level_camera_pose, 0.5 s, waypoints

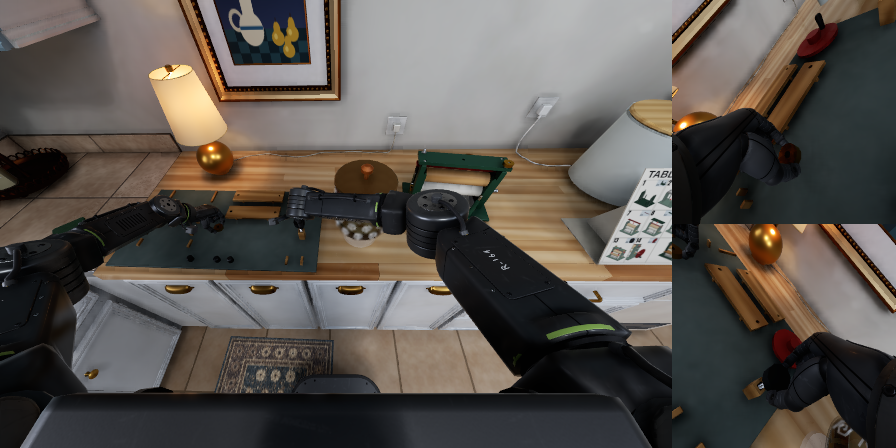R -126 564 450, 0 100 0, -28 0 96, 19, tips 12 17 104, 12 60 105, 6 37 55, -8 35 49, -18 34 45. L -419 613 470, 0 100 1, -43 0 -90, 13, tips 13 -21 104, 13 -56 105, 5 -37 56, -8 -34 50, -18 -33 46. Base. Head 0 52. Camera 662, -1 79 61, 100 2 0
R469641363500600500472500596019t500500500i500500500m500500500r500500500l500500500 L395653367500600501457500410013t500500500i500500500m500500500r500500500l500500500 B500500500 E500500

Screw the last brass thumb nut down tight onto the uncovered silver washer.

R479612358499600499462500593003t501514497i503486496m500500499r499501498l500501498 L412635371500600501475501403000t501487497i502513497m500499497r500499497l500499498
